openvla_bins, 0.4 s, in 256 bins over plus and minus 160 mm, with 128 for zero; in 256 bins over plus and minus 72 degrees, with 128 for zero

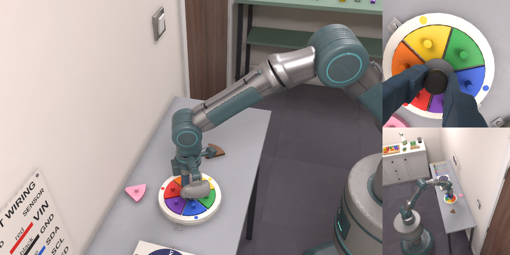R -3 188 1107, 3 75 66, 22 64 -74, 28. Camera 910, -4 -76 -65

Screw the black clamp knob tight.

119 126 131 132 196 187 0
